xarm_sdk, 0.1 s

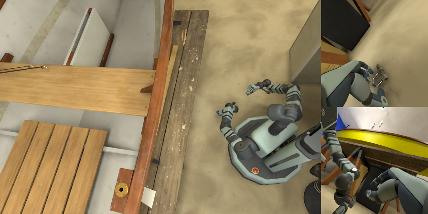R 427 -231 203, -1 91 -42, 38 39 84, 5, tips 12 27 104, 13 52 105, 6 36 62, -8 33 55. L 471 3 2, 0 1 -100, -72 -70 0, 30, tips 13 -10 91, 13 -68 91, 5 -36 62, -9 -34 55. Camera 6 592 1917, 43 -8 -90, -56 -81 -19
right.set_servo_cartesian([427.1, -230.6, 202.6, 116.7, -20.2, 170.7])
right.set_gripper_position(52)
right.move_thumb(12.5, 26.8, 104.3)
right.move_index(13.0, 52.4, 105.4)
right.move_middle(5.6, 36.2, 62.5)
right.move_ring(-8.3, 33.5, 55.1)
left.set_servo_cartesian([471.0, 2.9, 2.3, -179.9, 0.4, -45.9])
left.set_gripper_position(313)
left.move_thumb(13.3, -10.0, 91.0)
left.move_index(13.2, -68.3, 91.0)
left.move_middle(4.7, -36.3, 62.0)
left.move_ring(-8.7, -34.2, 55.0)

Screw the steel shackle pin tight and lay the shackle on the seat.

right.set_servo_cartesian([427.1, -230.7, 202.7, 116.7, -20.1, 170.7])
right.set_gripper_position(55)
right.move_thumb(12.5, 26.9, 104.4)
right.move_index(12.5, 51.8, 105.5)
right.move_middle(5.5, 36.2, 62.2)
right.move_ring(-8.3, 33.7, 54.8)
left.set_servo_cartesian([471.1, 2.8, -2.5, -179.9, 0.3, -45.9])
left.set_gripper_position(314)
left.move_thumb(12.4, -10.7, 90.8)
left.move_index(13.1, -67.8, 91.1)
left.move_middle(4.7, -36.3, 62.1)
left.move_ring(-8.2, -34.2, 54.4)
